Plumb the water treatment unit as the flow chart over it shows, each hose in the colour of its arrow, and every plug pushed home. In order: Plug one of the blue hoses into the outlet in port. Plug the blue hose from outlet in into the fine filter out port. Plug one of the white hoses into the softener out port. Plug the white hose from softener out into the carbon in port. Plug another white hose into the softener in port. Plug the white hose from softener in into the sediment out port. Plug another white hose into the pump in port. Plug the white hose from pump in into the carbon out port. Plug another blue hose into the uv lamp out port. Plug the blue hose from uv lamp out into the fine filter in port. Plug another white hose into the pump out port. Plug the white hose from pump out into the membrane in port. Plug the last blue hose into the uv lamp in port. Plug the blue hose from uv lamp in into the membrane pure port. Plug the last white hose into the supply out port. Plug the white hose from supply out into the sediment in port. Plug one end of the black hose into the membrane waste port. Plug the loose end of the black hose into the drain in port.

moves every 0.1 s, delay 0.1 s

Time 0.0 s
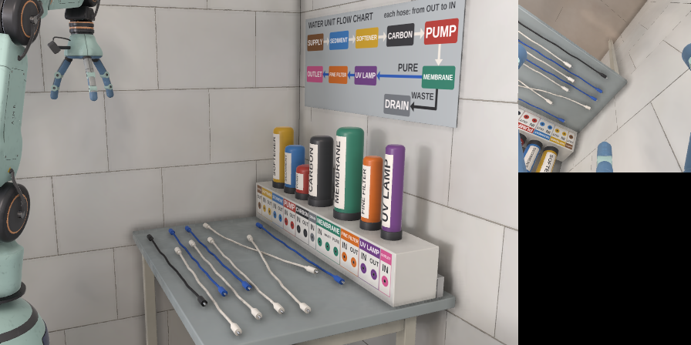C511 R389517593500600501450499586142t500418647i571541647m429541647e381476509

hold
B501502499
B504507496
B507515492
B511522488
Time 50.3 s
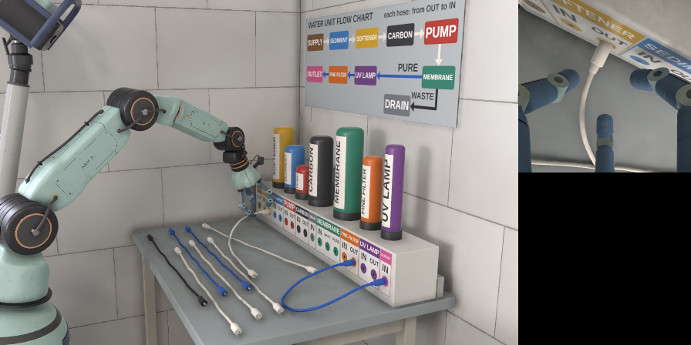C511 R497609663531590529540515410053t500466647i531518647m471517647e420526585

R491487461492476511500
R493490459491474511500
R494491457490473510500
R496494457489474509500
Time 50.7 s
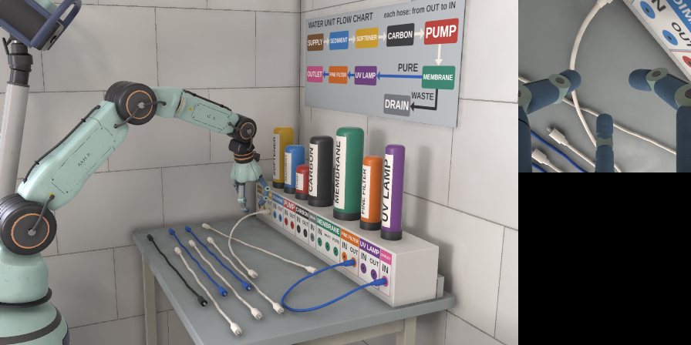C511 R492603646508596525567513427051t500467647i529517647m472516646e422522577

R497496457488474508500
R498498457487474507500
R498499456486474506500
R498500456486474505500
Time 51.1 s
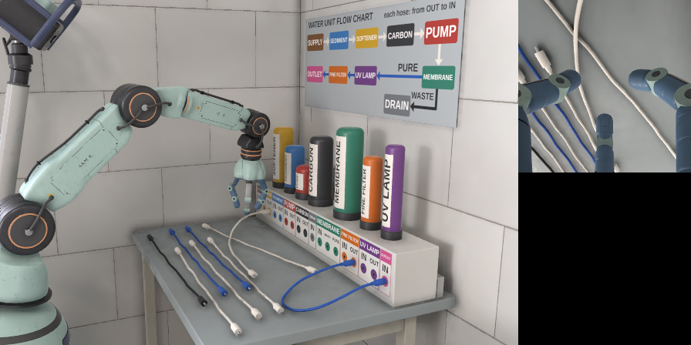C511 R491601628491599508589512455051t500467647i529517647m472516646e425524575

R499501456485474503500
R499502456485474501500
R498504456485474500500
R498505456485473499500
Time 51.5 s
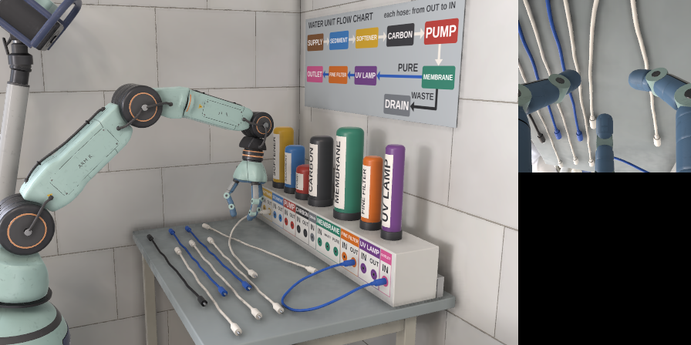C511 R490602608489598484599509490051t500467647i529517647m472516646e425523573

R499508457486473498500
R499511458486474496500
R499516460486474495500
R499520464487475494500
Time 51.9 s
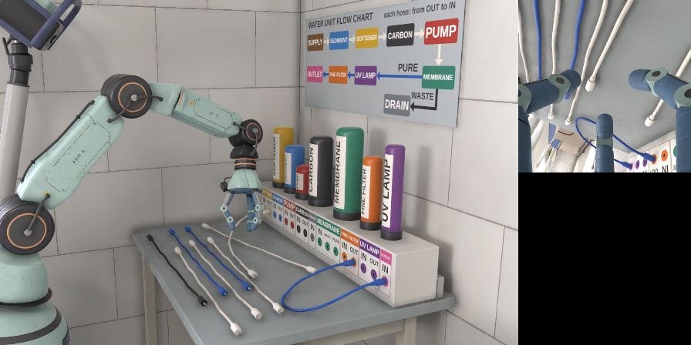C511 R491605589504593463596507526051t500467647i529517647m472516646e420517569

R500522474490480495500
R501519484494486496500
R501512493497492497500
R500504498
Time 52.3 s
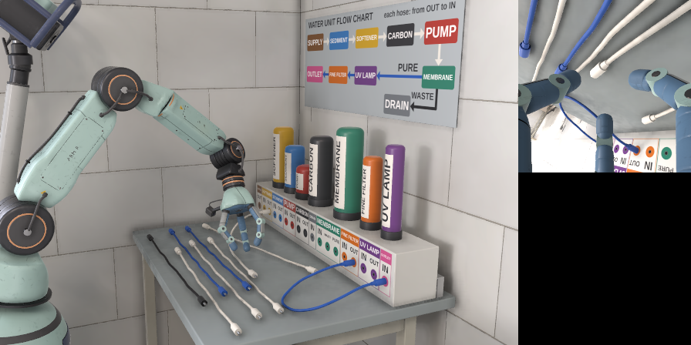C511 R491614577523586454585506553051t500467647i529517647m472516646e416513567

hold
hold
R505504489501503503500t500505500i495497500m504498501
R510509479502506505500
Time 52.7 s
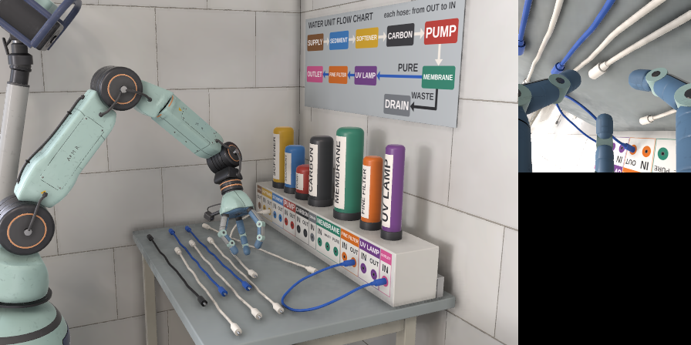C511 R492615577525585454584505555051t500467647i529517647m472516646e416513567

R511514479503507505500t500505500i495497500m504498500
R508516485502506504500t500505500i495497500m505497500
R505515492501504503500t500505500i495497500m505497500
R502514497501502502500t500505500i495497500m505497500
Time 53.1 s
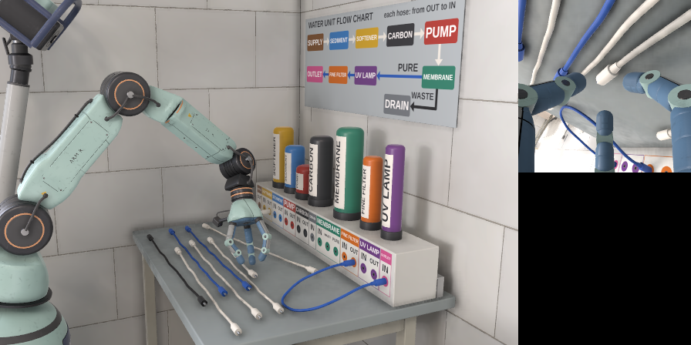C511 R495620569515588454588510547039t500473647i524514647m476514647e422516565

R501510500501501501500t500505500i495497500m505497500
R500507500t500505500i495497500m505497500
R500507500t500505500i495497500m505497500
R500508500t500505500i495497500m505497500
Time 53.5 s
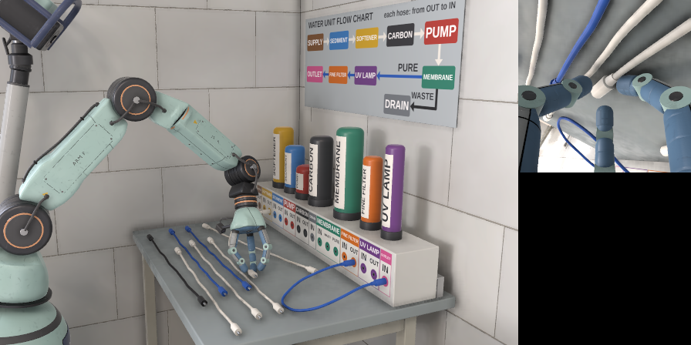C511 R496625568512589455588511545026t500479647i518510647m482511647e425519566

R500506500t500505500i496498500m505497500
Rt500501500i498498501m505497500
Ri503501501m505497499
Rt500500499m505497499
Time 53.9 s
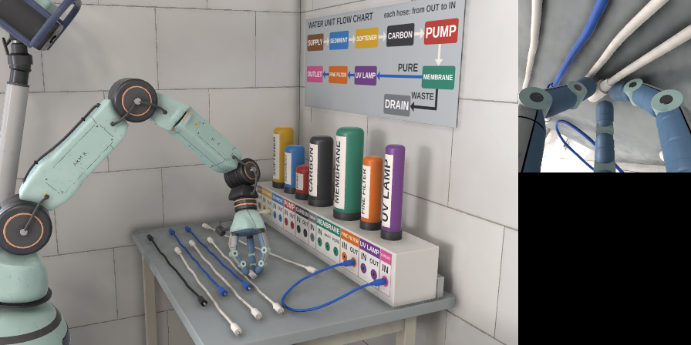C511 R496626568512589455588511545014t500482647i510507646m487508647e425520566

Rm505497500
Rm504497500
Rt500505498i499498499m504497497
Rt500507497i496497498m506496495
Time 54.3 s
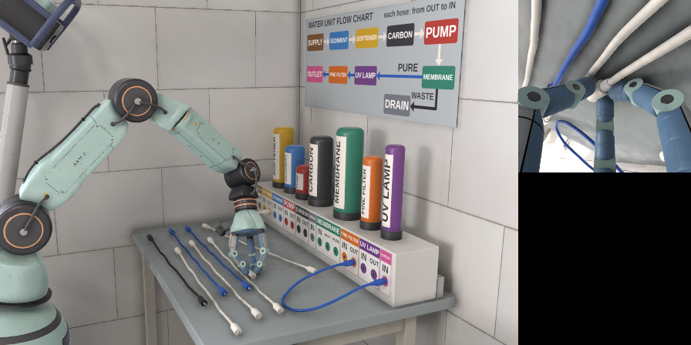C511 R496626568512589455588511545011t500481647i510507645m492505647e425520566

hold
Rt500508497i495496498m506496496
Rt500508497i495496498m506495496
R501499500t500509497i494495497m507494496
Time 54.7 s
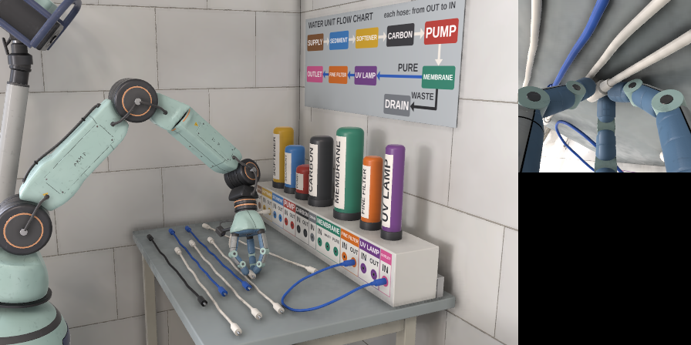C511 R496626568512589455588511545009t500482646i509507644m494506645e425520566

R501494500t500510496i493495496m508493495
R502491501i492494495m508493494
R505492502t500511495i491493494m508492494
R506497503t500512495i490493494m509492493
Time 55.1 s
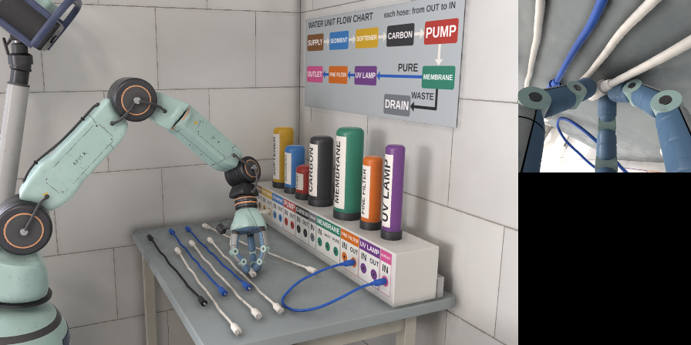C511 R496624568512589455588511545008t500483647i509507645m496506645e425519566

R506503503t500513494i489492493m510491492
R504506502t500514493i488492492m511490491
Ri488492492m511492492
Rt500504498i493498496m508497496
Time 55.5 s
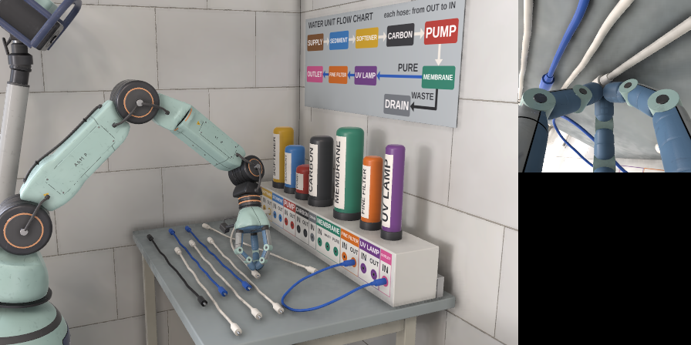C511 R499624569512588455588511545000t500490644i507502643m496501643e426521566

Rt500500501i498501500m502500500
hold
R501503500t500500501i499501500m501500499
R500505500t500497500i503503501m497503500
